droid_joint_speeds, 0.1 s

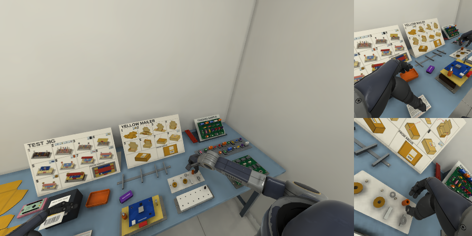R joints 71 59 -103 93 36 -49 38, 516 -290 53, 0 0 -100, 100 1 0, 28, tips 15 25 124, 23 68 125, 6 68 125, -10 40 66, -22 39 60. L joints 100 38 -77 95 89 -77 -27, 412 303 147, 0 -56 -83, -94 29 -19, 96, tips 15 12 123, 21 -106 124, 4 -106 125, -13 -107 122, -28 -104 102. Torso joints 651. Base. Camera 117 -31 715, 80 -30 -53, -35 -94 0

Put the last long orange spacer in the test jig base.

[0.02, -0.16, -0.06, -0.14, -0.13, 0.14, 0.01, 0.78, -0.001, 0.025, 0.000, 0.000, -0.015, 0.000, 0.000, -0.025, 0.000, 0.000, 0.000, 0.000, 0.000, 0.000, 0.000, 0.00, 0.00, 0.00, 0.00, 0.00, 0.00, 0.00, 0.00, 0.000, 0.000, 0.000, 0.000, 0.000, 0.000, 0.000, 0.000, 0.000, 0.000, 0.000, 0.000, 0.000, 0.000, 0.000, 0.000, 0.000, 0.000, 0.00]
